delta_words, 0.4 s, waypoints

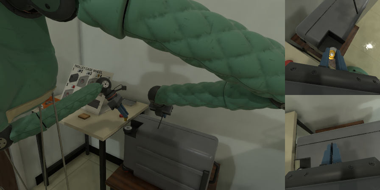R 146 436 870, 29 77 58, 89 0 -45, 4. L -65 462 903, 62 78 -7, -12 0 -99, 18. Base. Camera 559, 2 35 94, 100 -7 0

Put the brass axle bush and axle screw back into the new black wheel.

R left 1 up 1 close 4 L right 18 down 31 near 10 cw 1 close 18 B500500500
